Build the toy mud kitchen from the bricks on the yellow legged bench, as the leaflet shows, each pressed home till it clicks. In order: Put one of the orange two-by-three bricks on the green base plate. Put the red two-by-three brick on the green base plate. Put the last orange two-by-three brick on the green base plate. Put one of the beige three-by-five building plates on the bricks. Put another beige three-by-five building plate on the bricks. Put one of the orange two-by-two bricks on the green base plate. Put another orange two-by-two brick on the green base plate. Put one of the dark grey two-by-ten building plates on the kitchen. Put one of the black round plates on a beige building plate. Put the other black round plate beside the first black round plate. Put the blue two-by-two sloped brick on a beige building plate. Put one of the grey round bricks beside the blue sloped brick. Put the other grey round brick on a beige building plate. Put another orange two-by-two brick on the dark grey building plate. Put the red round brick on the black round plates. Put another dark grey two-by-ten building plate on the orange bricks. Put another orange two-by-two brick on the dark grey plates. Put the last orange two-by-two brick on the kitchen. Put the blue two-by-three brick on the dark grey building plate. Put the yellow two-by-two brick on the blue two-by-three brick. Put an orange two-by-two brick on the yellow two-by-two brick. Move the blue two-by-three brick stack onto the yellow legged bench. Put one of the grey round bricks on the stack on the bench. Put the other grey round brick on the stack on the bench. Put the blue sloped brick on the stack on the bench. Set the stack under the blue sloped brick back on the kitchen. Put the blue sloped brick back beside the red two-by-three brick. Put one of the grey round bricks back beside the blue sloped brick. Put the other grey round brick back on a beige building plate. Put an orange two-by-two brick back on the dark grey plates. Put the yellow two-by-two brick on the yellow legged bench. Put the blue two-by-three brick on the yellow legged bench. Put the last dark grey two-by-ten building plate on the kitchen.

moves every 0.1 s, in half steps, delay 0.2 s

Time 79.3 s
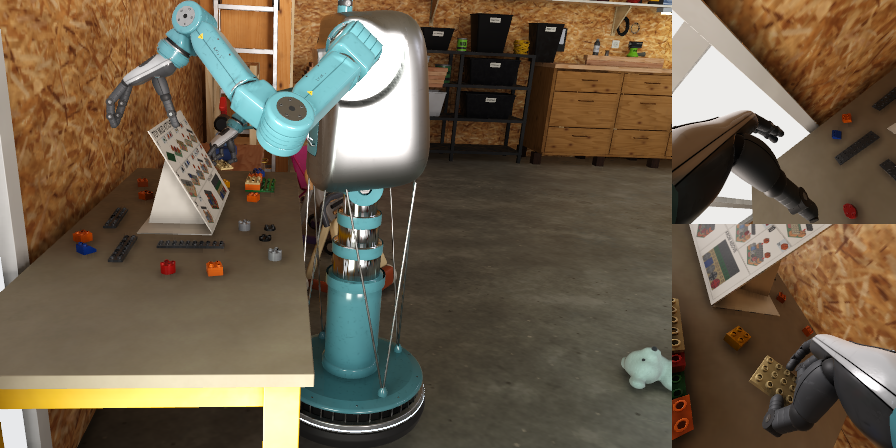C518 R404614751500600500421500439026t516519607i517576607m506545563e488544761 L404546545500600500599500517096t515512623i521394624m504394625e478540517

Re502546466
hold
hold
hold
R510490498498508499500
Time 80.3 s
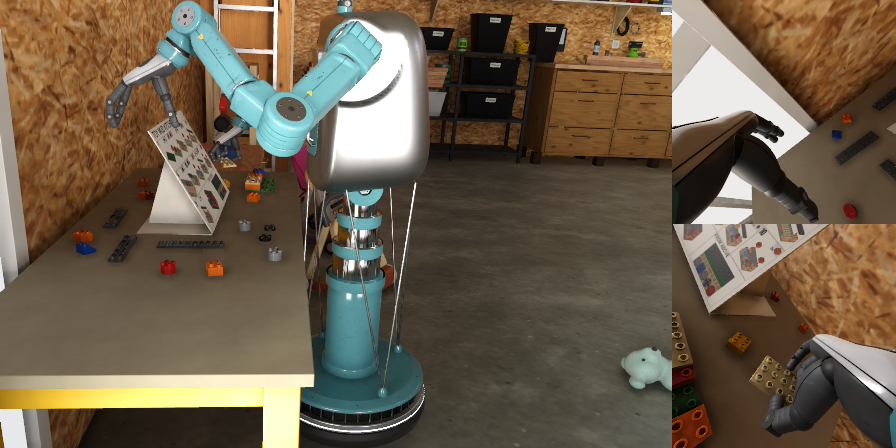C518 R409611750501600498413500450026t516519607i517576607m506545563e498554755 L404546545500600500599500517096t515512623i521394624m504394625e478540517

R586506479488548497500
R574514483490544498500
R546520490494528499500
R518522495498512499500
R503518499
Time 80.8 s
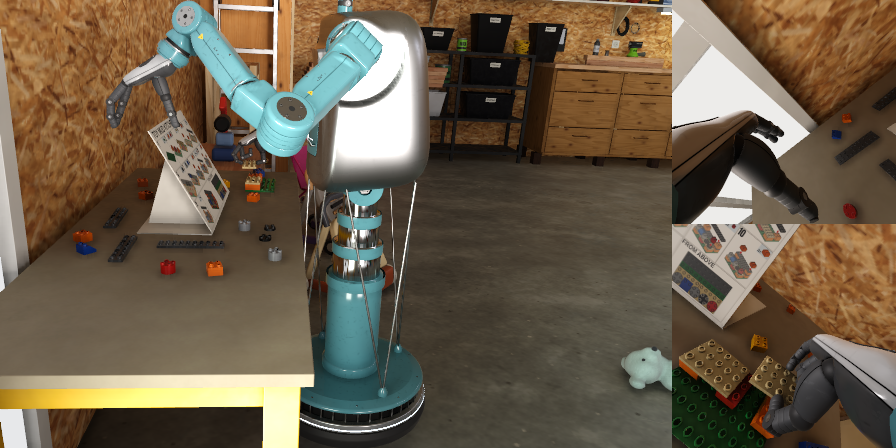C518 R431612744501599487400500492026t516519607i517576607m506545563e525557746 L404546545500600500599500517096t515512623i521394624m504394625e478540517

R500512500
R500506500
hold
R500502500
hold
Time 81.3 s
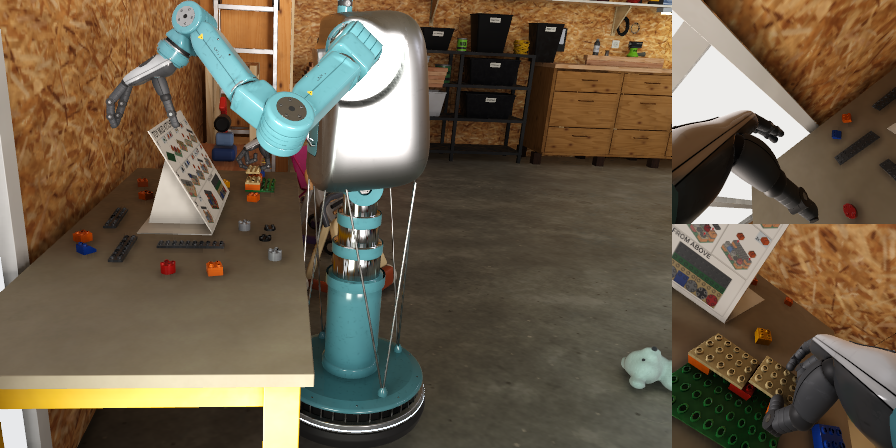C518 R433615744500599487400500497026t516519607i517576607m506545563e527559743 L404546545500600500599500517096t515512623i521394624m504394625e478540517

hold
hold
R503506499496498500500
R506510501493496501500
R506508501495496502500
R502506501
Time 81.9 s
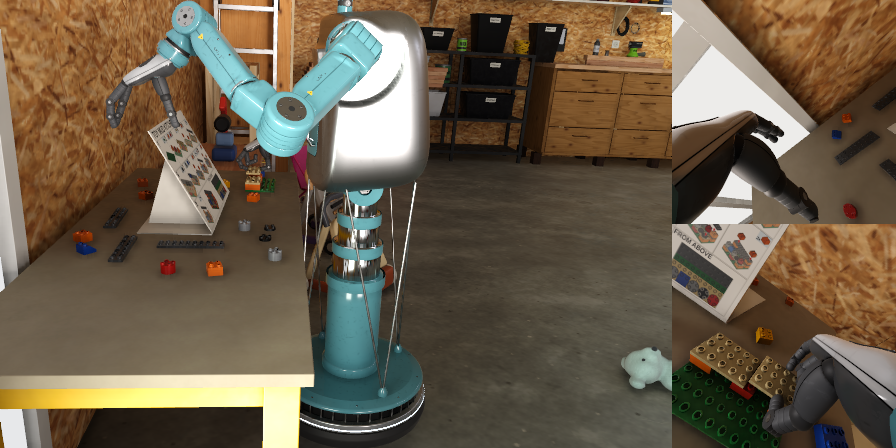C518 R434617743500599485400500496026t516519607i517576607m506545563e527559744 L404546545500600500599500517096t515512623i521394624m504394625e478540517

hold
R499504497
hold
R501502498
hold
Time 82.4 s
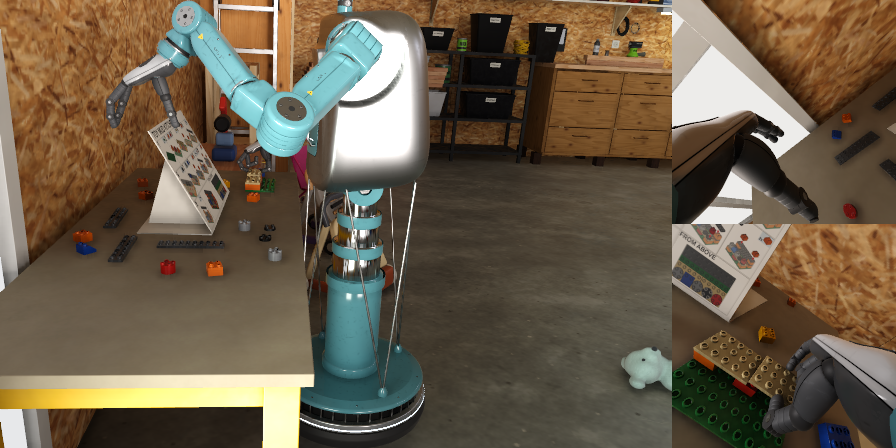C518 R434618743500599483400499495026t516519607i517576607m506545563e528558744 L404546545500600500599500517096t515512623i521394624m504394625e478540517

hold
R500502500
R502504501
hold
R501502503
R499504502
R500504500
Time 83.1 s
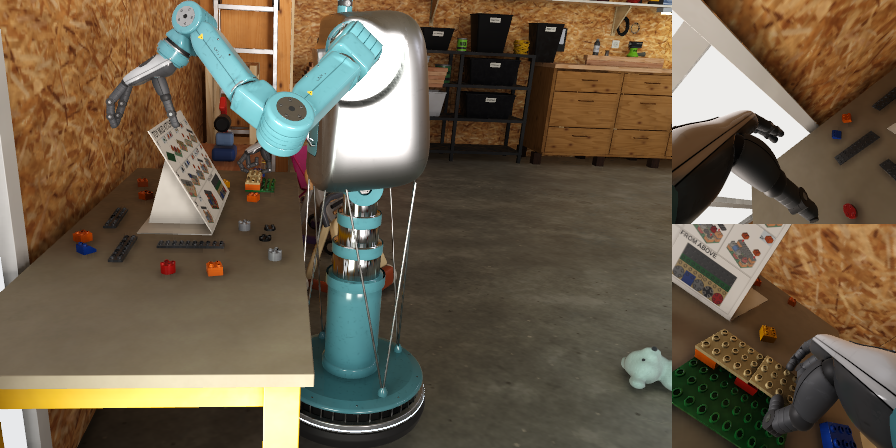C518 R434619743500599483400499495026t516519607i517576607m506545563e528559743 L404546545500600500599500517096t515512623i521394624m504394625e478540517

R500506500
R500506500
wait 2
R500504500t500503500i500497500
R500500500t500501500i500500501
Rt499499500i500501500
R500500500501500498500t499498500i500502499
R500492500509500500500t500497501i500503501
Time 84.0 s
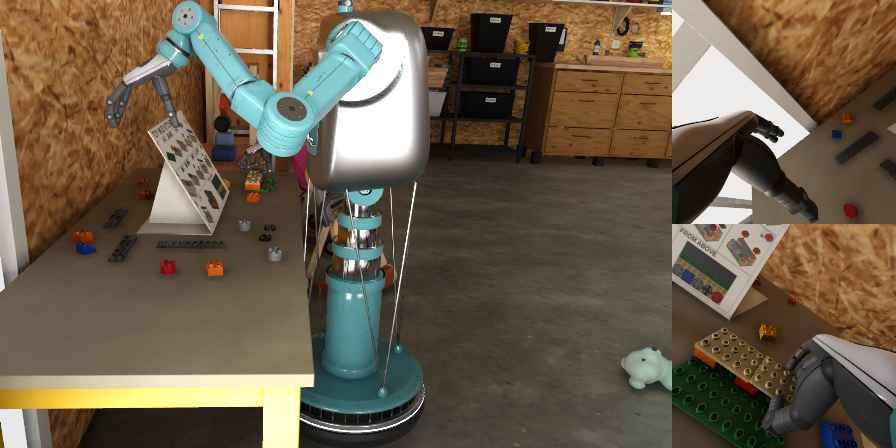C518 R434619743500599483400499495027t516518607i517576608m506545563e527559743 L404546545500600500599500517096t515512623i521394624m504394625e478540517

R499484502517500501500t501503500i499500500m500499512
R501484507522500501500t502509499i499500500
R501488512522500499500t502513499i500500499m500500509
R500496509i500501500
R500500504504500500500
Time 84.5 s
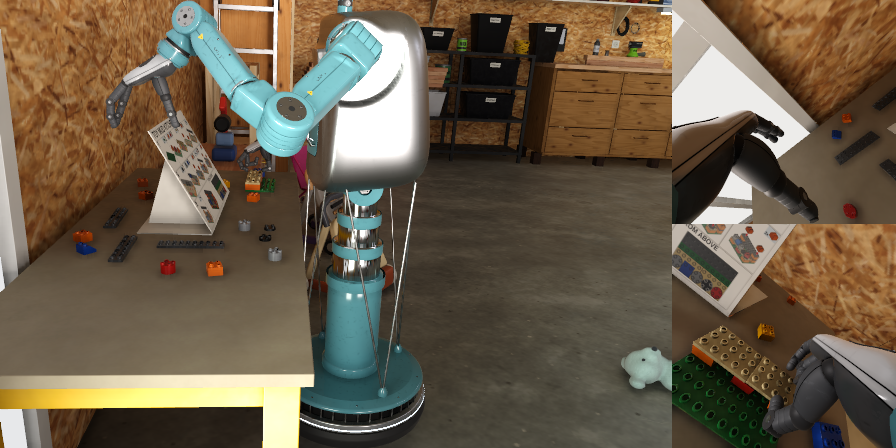C518 R434617744500600493400499495025t516520607i516577608m506543572e529559743 L404546545500600500599500517096t515512623i521394624m504394625e478540517

hold
R500502500t500501500
Rt500504500
Rt499498500i500497499
Rt500500498i501491498m500500498
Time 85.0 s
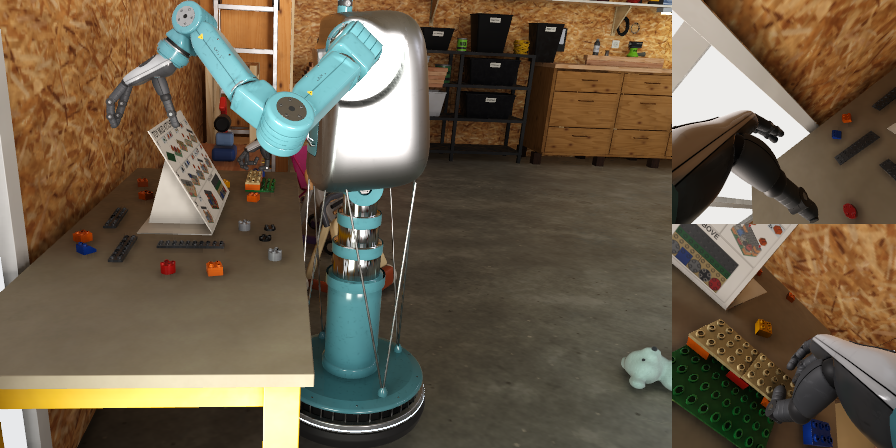C518 R434616746500600499400500495016t518530606i516578608m506544574e529559742 L404546545500600500599500517096t515512623i521394624m504394625e478540517

Rt500497500i501496500m500500501
R500502500t501504501i501493501m500500501
Rt500504501i501490501m500500501
Rt500499501i501489501
R500502500t500498500i501495500
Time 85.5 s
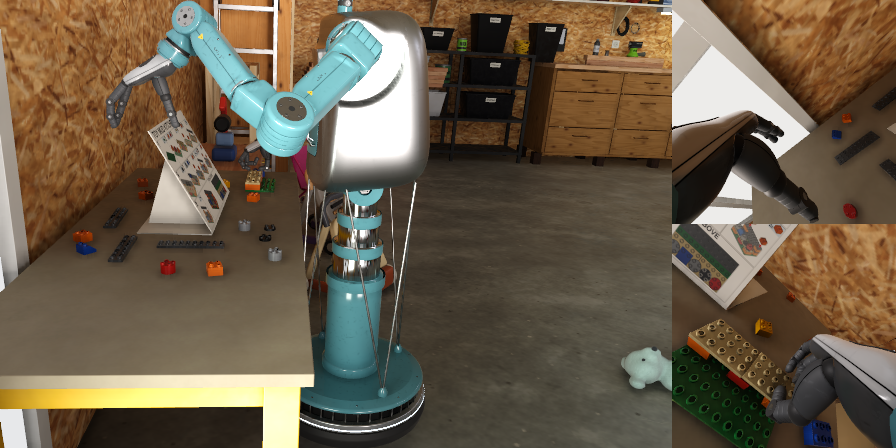C518 R434617746500600499400500495013t518530606i517572607m506544574e529559742 L404546545500600500599500517096t515512623i521394624m504394625e478540517

R500504500t500499500i500496500
R500506500
R500510500t500503500i500498500
R500514500t500506497i501494497m500500498
R501522498t500506497i501493497m500500497
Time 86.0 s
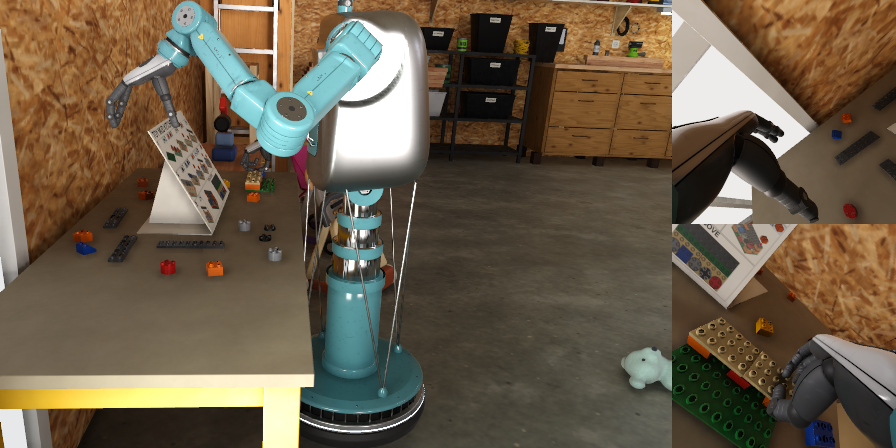C518 R434617746500600499400500495006t518531607i518561608m506544574e529559742 L404546545500600500599500517096t515512623i521394624m504394625e478540517

R503528499t501505498m500500497
R503530499m500500497
R505532498t500500502i500499502m500500497
Rt499498503i499500502m500500497
Ri499501503m500500497
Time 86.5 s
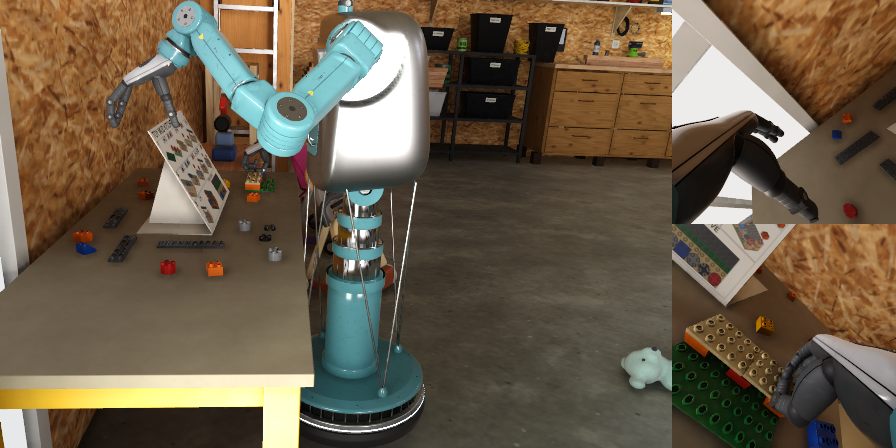C518 R433619746499600500400499495000t519539602i519555604m506544571e528560742 L405546545500600500599500517096t515512623i521394624m504394625e478540517

Rt499497504i499502503m500500497
Rt499496504i499503503m500500499
R507528499m500500501
R507532499i499504504m500500503
R507536499t499496505m500500503
Rm500500503
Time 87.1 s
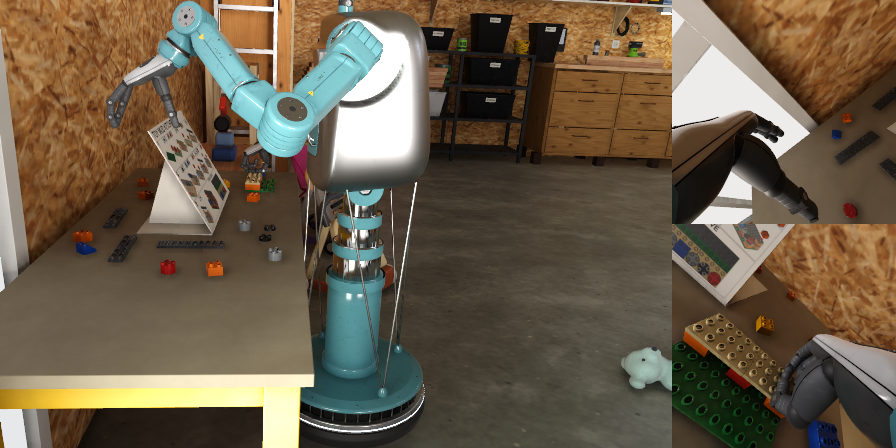C518 R433620746498600499400498495000t519538601i519554604m506544567e528560742 L405546545500600500599500517096t515512623i521394624m504394625e478540517

Rt499496505m500500503
hold
hold
R508518497i499505504m500500501
R508500497t499495505i499506504m500500502
R507482499t499494504i499507504e504498500
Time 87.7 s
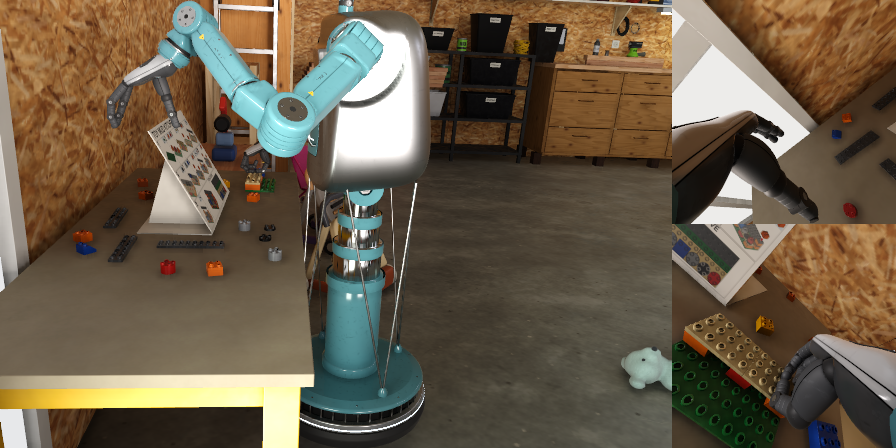C518 R433620746498600499400497495000t519538602i520553603m506543572e528560742 L405546544500600500599500517096t515512623i521394624m504394625e478540517

R503462499i499506503m500500502
R500450500t500496502i499505502
R500456500t500498501i499502500
R500474500t500499500
hold
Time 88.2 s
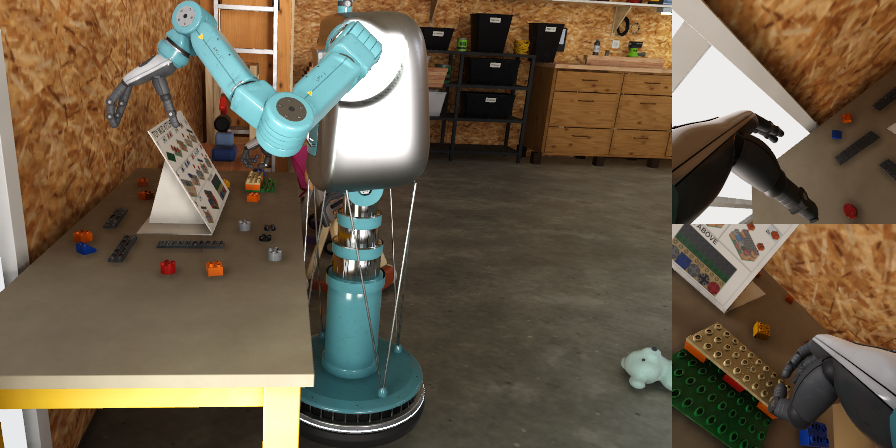C518 R434613746500600499400500495005t518533606i518561608m507543574e529558743 L404546545500600500599500517096t515512623i521394624m504394625e478540517

hold
hold
Rt500499501i500501502
Rt500493508i499510511m499501511
Rt501480517i498525517m498510532
Rt501466516i501536513m497538547
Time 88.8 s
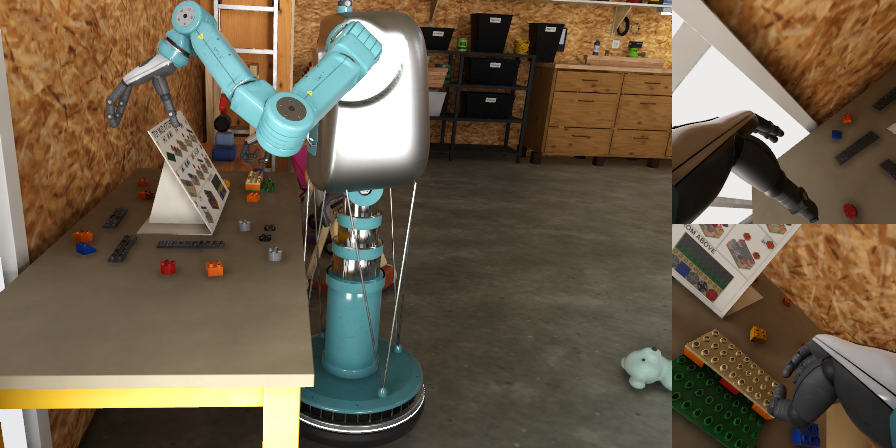C518 R434610746500600499400500495007t518531607i518563609m507543575e530557744 L404546545500600500599500517096t515512623i521394624m504394625e478540517

Rt500468509i504531504m498560537
Rt498477501m499552518
Rt497489499i503507499m501525502
Rt497494499m501510500
hold
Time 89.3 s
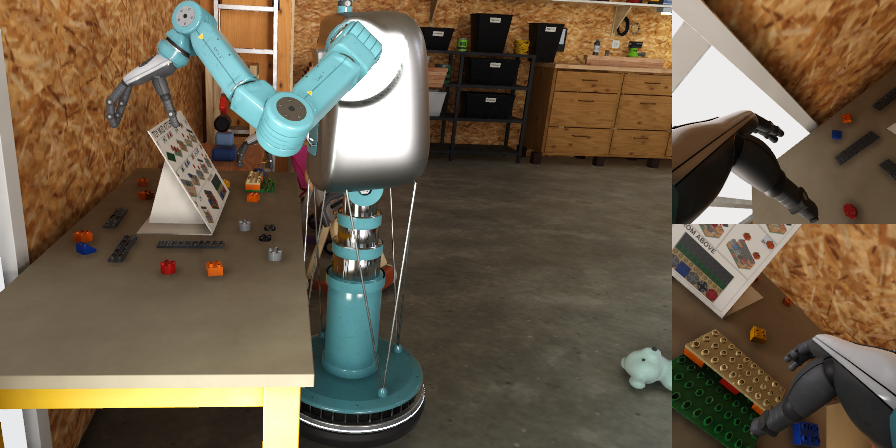C518 R434610746500600499400500495095t517492624i520604624m503601626e530557744 L404546545500600500599500517096t515512623i521394624m504394625e478540517

R500500500
hold
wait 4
R485494504500510500500t500506501i500494501m500497499
R467488509500520500500t500512501i500489501m500492499
R443488514500534500500t500515501i500486501m500489500
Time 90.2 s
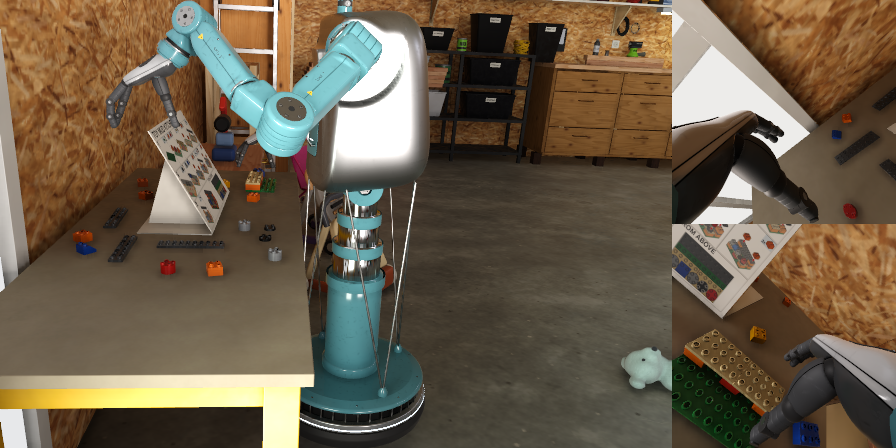C518 R434610746500600499400500495096t515488623i521605624m504606626e530557744 L404546545500600500599500517096t515512623i521394624m504394625e478540517

R424492518501544498500t500512500i500488500m500488500
R411496522502552501500t500512500i500489500m500488500
R406498524502556501500t500512500i500489500m500488500
R406498524500556500500t500506500i500495500m500488500
R405498525500556500500t500505500i500495500m500495500
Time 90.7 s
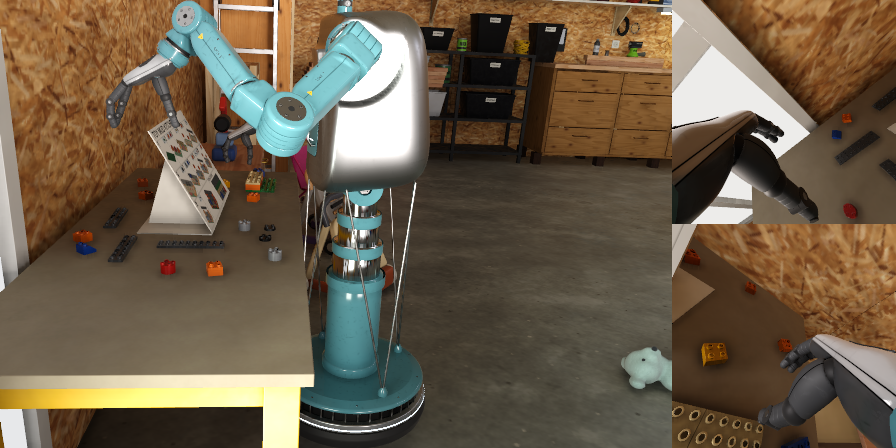C518 R416608751500600499405500532064t515508624i521586625m504589625e514567740 L404546545500600500599500517096t515512623i521394624m504394625e478540517

R403502525502556501500i500497500m500495500
R404506523502554501500m500499500
R411510522503552499500t500511499i500492499m500496499
R421514519503548499500t500501500i500498500m500499500
R447520511502534501500i500501500m500499500
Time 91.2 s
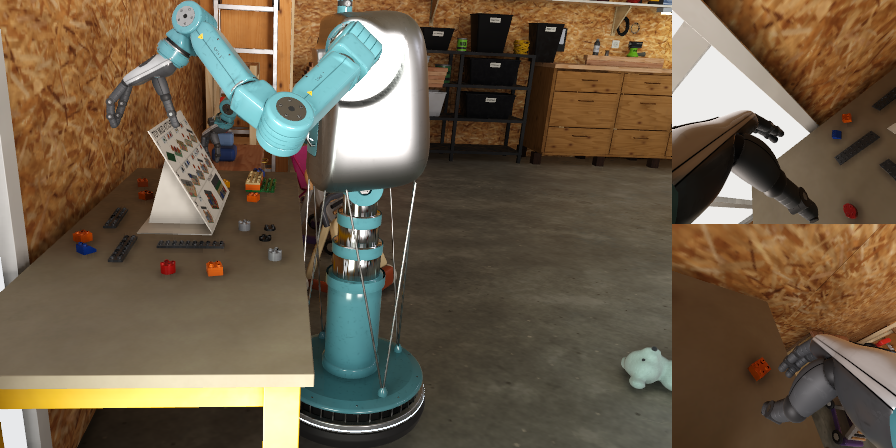C518 R391608757500600499433501574049t515515624i521579626m504580625e482572729 L404546545500600499599500517096t515512623i521394624m504394625e478540517

R473526506502518501500
R493520501
R497508501
Rt500499500
hold
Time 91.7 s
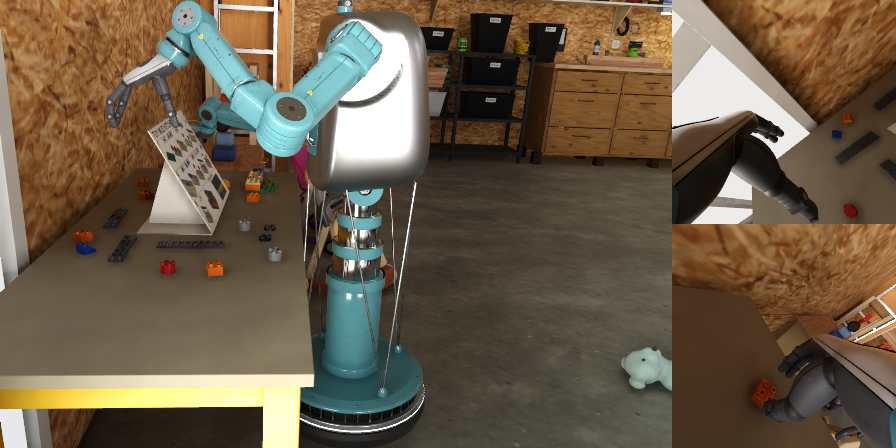C518 R381612759500600500450500587047t515516624i521578625m504579625e465568723 L404546545500600500599500517096t515512623i521394624m504394625e478540517

R502502501
R501512498
R501522498
R501532498
R501534498t500503500i500497500m500498500
R501530498t500509500i500492500m500492500
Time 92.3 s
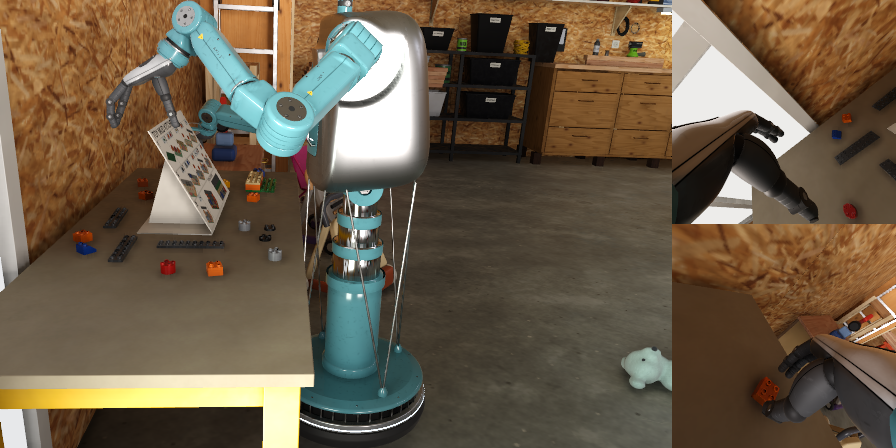C518 R381615759500600500450500587048t515515624i521578625m504579625e465568723 L404546545500600500599500517096t515512623i521394624m504394625e478540517

R500520500t500512500i500488500m500488500
R500512500t500511500i500488500m500488500
Rt500505500i500495500m500495500
Rt501505498i500497498m500501499
Rt502515495i500492497m500499498
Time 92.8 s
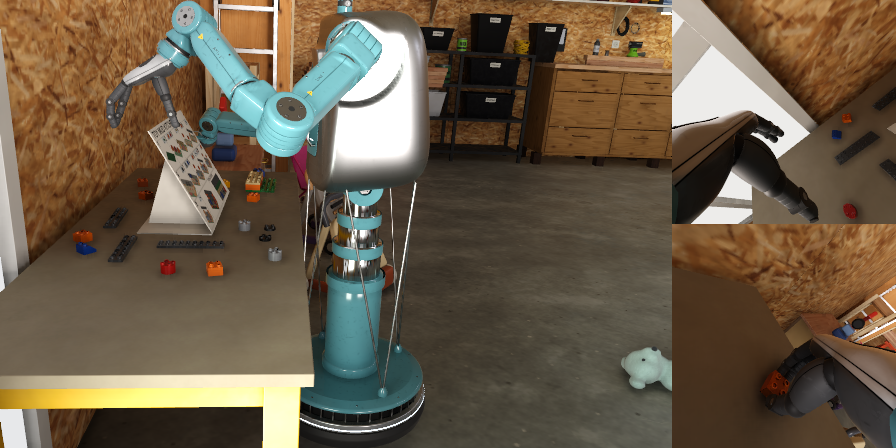C518 R381621759500600500450500587029t515525625i521568626m504568625e465569722 L404546545500600500599500517096t515512623i521394624m504394625e478540517

Rt502523493i500487496m500495498
R500498500t502521494m500494498
R500486500t502521494i499485496m500492498
R500472500i499484496
R500456500
